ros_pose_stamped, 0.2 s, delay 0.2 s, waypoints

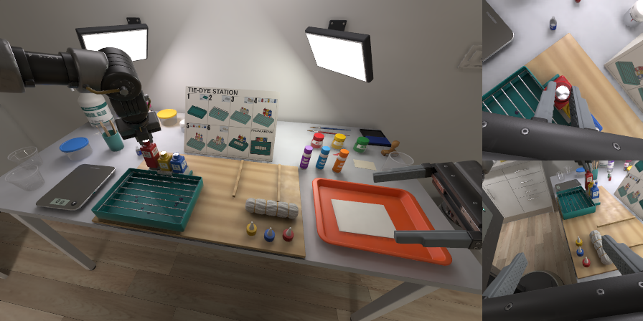R 355 -220 301, 13 90 -42, 99 -13 3, 110. L 642 399 186, 40 30 -87, 59 -81 0, 21. Camera 135 9 560, 76 8 -65, 11 -99 0
right_pose: {position: {x: 0.3550, y: -0.2197, z: 0.3008}, orientation: {x: -0.628, y: -0.563, z: -0.414, w: 0.344}}
right_gripper: {position: 0.1100}
left_pose: {position: {x: 0.6423, y: 0.3995, z: 0.1860}, orientation: {x: -0.919, y: -0.298, z: -0.245, w: 0.081}}
left_gripper: {position: 0.0207}

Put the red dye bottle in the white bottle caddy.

right_pose: {position: {x: 0.3546, y: -0.2195, z: 0.3011}, orientation: {x: -0.628, y: -0.563, z: -0.414, w: 0.344}}
left_pose: {position: {x: 0.6473, y: 0.4000, z: 0.1760}, orientation: {x: -0.919, y: -0.298, z: -0.245, w: 0.081}}
left_gripper: {position: 0.0087}
